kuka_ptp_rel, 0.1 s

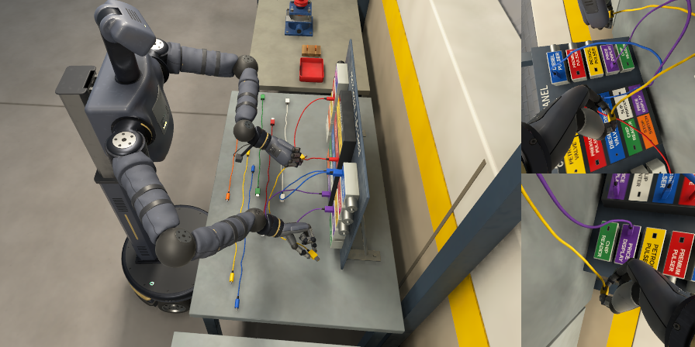R joints 87 63 -122 107 -5 -47 43, 597 -374 120, 54 -61 -57, 75 66 0, 5, tips 15 33 124, 15 62 125, 7 45 63, -10 43 56, -22 42 51. L joints 76 10 -93 103 12 -81 21, 571 -60 214, 71 41 -57, -51 86 0, 6, tips 15 -33 124, 15 -61 125, 7 -45 63, -10 -43 56, -22 -41 51. Torso joints 736. Base. Camera 435 -960 1260, 0 62 -78, 100 -1 0

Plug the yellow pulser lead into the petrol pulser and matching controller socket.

R: PTP_REL {A1 1.41, A2 -0.37, A3 -0.18, A4 -0.50, A5 0.44, A6 3.63, A7 -1.67}
R: GRIP(0.0)
L: PTP_REL {A1 1.62, A2 0.55, A3 1.09, A4 -0.46, A5 2.62, A6 3.44, A7 -3.12}
L: GRIP(0.0)
